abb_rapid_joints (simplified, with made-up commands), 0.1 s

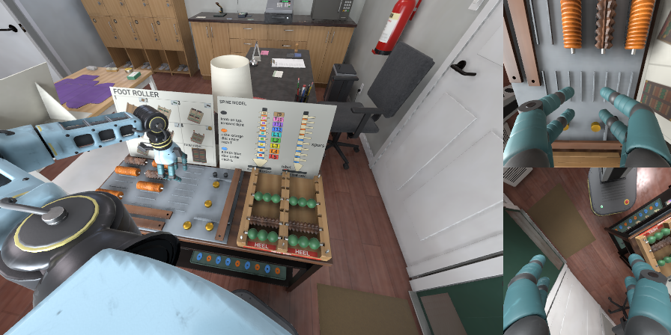R joints 119 84 -89 132 113 -110 -29, 316 -301 315, 0 0 -100, 16 99 0, 112, tips 19 -66 131, 19 66 131, -19 66 131, -19 -66 131. L joints 81 107 -95 113 -93 76 31, 315 498 102, 0 -1 -100, 91 41 0, 35, tips 19 26 131, 19 -25 131, -19 -26 131, -19 26 131. Torso joints 665. Base. Head 33 49. Camera 117 43 603, 55 36 -75, 55 -84 0
T_ROB_R: MoveAbsJ [118.9,84.2,-88.6,131.6,113.1,-109.9,-29.4], v10, fine, tool0;
T_ROB_R: g_MoveTo 111.7;
T_ROB_R: Set_thumb [18.6,-65.8,131.2];
T_ROB_R: Set_index [18.6,65.7,131.2];
T_ROB_R: Set_middle [-18.6,65.7,131.2];
T_ROB_R: Set_ring [-18.6,-65.7,131.2];
T_ROB_L: MoveAbsJ [80.8,106.7,-95.5,113.2,-92.8,75.7,30.8], v10, fine, tool0;
T_ROB_L: g_MoveTo 34.9;
T_ROB_L: Set_thumb [18.6,25.7,131.1];
T_ROB_L: Set_index [18.6,-25.5,131.0];
T_ROB_L: Set_middle [-18.6,-26.3,131.5];
T_ROB_L: Set_ring [-18.6,25.8,131.2];
Set_torso [665.1];
Set_base [0.0,0.0,0.0];
Set_head [33.2,48.7];

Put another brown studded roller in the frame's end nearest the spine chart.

T_ROB_R: MoveAbsJ [118.9,84.2,-88.7,131.5,113.1,-109.9,-29.4], v10, fine, tool0;
T_ROB_L: MoveAbsJ [79.8,108.2,-94.9,101.9,-89.9,75.1,17.7], v500, fine, tool0;
T_ROB_L: g_MoveTo 34.8;
T_ROB_L: Set_index [18.6,-25.3,131.0];
T_ROB_L: Set_middle [-18.6,-26.5,131.4];
T_ROB_L: Set_ring [-18.6,25.4,131.2];
Set_base [0.1,-0.1,0.0];
